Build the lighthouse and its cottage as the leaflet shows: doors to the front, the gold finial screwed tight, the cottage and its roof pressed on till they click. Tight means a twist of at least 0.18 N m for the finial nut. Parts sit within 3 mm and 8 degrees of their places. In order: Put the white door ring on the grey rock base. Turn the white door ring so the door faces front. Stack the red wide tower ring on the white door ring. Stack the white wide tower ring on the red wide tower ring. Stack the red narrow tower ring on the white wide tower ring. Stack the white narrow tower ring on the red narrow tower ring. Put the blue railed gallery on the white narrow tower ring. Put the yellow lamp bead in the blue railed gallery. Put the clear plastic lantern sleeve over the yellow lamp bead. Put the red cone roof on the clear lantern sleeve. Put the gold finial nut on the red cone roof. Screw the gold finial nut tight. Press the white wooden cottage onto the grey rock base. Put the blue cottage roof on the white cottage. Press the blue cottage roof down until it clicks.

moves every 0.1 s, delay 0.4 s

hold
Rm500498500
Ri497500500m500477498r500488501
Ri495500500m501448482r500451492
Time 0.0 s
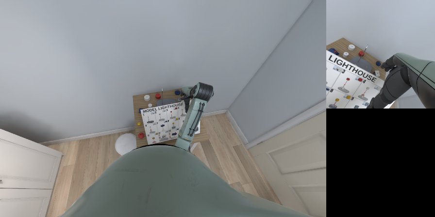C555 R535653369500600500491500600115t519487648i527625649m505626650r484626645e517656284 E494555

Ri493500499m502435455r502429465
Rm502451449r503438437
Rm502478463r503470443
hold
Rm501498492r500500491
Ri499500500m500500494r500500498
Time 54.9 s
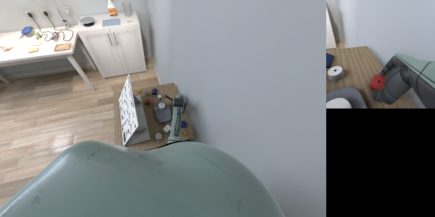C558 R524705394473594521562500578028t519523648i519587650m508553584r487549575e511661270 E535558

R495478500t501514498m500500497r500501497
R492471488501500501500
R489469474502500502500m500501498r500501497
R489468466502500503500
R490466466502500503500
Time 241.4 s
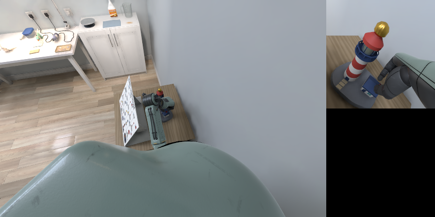C558 R504689367500600500584500554006t520538649i521573650m508552590r486548580e500661269 E535558

R500503500
R500507500
R500508500
R500508500
R500507500
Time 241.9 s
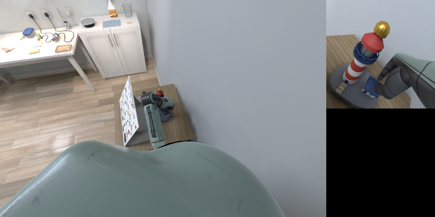C558 R504690367500600500586500551006t520538649i521573650m508552590r486549580e500661270 E535558

R500505500
R500504500
R500505499
R500506499
R500508500
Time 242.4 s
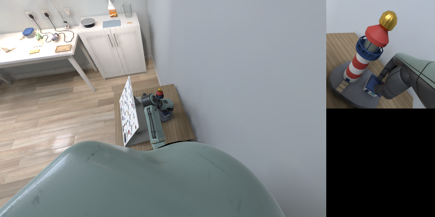C558 R504693368500600500586500551006t520538649i521573650m508552590r486549580e500661269 E535558

R500509499t500501500
R500510499i500501500
R500510499
hold
hold
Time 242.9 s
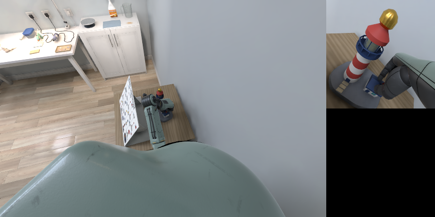C558 R504694368500600501586499551006t519538649i521574650m508552590r486549580e500661269 E535558

R500500499t501499500i499502500
R500489499t501495500i499506499
R502474497t500490500i498510499
R505462492500498500500t500488500i499511500
R510463483500494500500t500488500i499511501
R514470476500490500500
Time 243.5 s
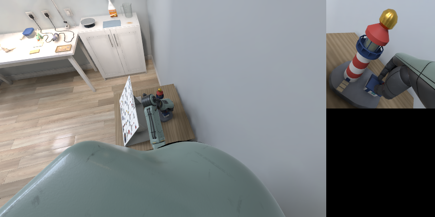C558 R504692367500600500586500551008t520537649i521576650m508552590r486549580e500661268 E535558

R515478475500489500500i500504500
R514483478499491500500
R510487483499493500500
R507491489499495500500
R503496494
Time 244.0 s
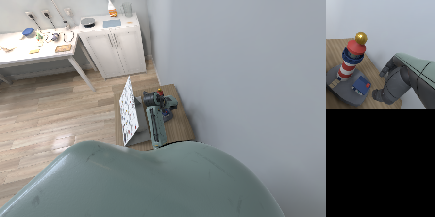C558 R510675358500600501579500562030t520523649i520590650m508552590r486549580e502663263 E535558

hold
R500500500
hold
hold
hold
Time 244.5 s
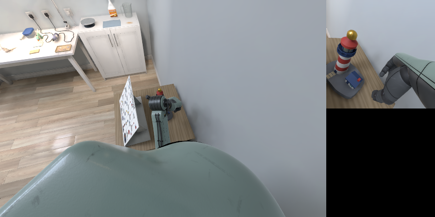C558 R513670352500600500574500568030t520522649i520591650m508552590r486549580e504663260 E535558

hold
hold
hold
hold
hold
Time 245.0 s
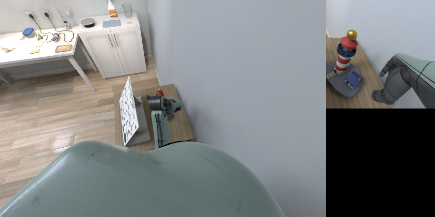C558 R513670352500600499574501568030t520522649i520591650m508552590r486549580e504663260 E535558

hold
hold
hold
hold
hold
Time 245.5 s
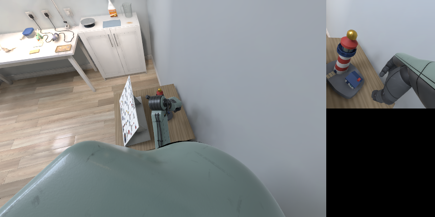C558 R513670352500600499574501568030t520522649i520591650m508552590r486549580e504663260 E535558

done
